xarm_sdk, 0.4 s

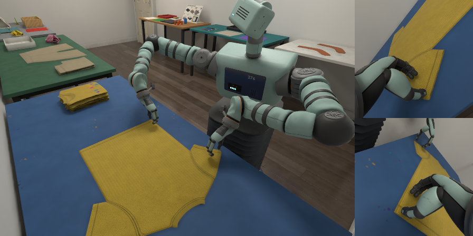R 424 -314 28, 0 0 -100, 29 96 0, 36, tips 13 15 104, 17 63 105, 4 64 105. L 419 36 28, 0 0 -100, -98 21 0, 36, tips 13 -15 104, 18 -63 105, 4 -64 105. Base. Camera 959 270 582, -64 -51 -57, -62 78 0
right.set_servo_cartesian([424.4, -314.2, 27.7, -180.0, 0.0, 163.2])
right.set_gripper_position(376)
right.move_thumb(12.6, 15.2, 104.2)
right.move_index(17.4, 63.3, 105.2)
right.move_middle(3.6, 63.5, 105.2)
left.set_servo_cartesian([418.7, 36.3, 28.1, -179.9, 0.2, -102.1])
left.set_gripper_position(377)
left.move_thumb(12.8, -15.3, 104.1)
left.move_index(17.6, -63.2, 105.1)
left.move_middle(3.7, -64.0, 105.1)
base.move(0.0, 0.0, 0.0)

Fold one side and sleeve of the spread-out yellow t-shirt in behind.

right.set_servo_cartesian([425.6, -311.4, 15.0, -180.0, 0.0, 163.2])
right.set_gripper_position(379)
right.move_thumb(12.7, 15.0, 104.2)
right.move_index(17.4, 63.4, 105.2)
right.move_middle(3.6, 63.2, 104.8)
left.set_servo_cartesian([422.4, 38.4, 15.9, -179.9, 0.2, -102.1])
left.set_gripper_position(379)
left.move_thumb(13.0, -15.1, 104.1)
left.move_index(17.6, -63.4, 105.1)
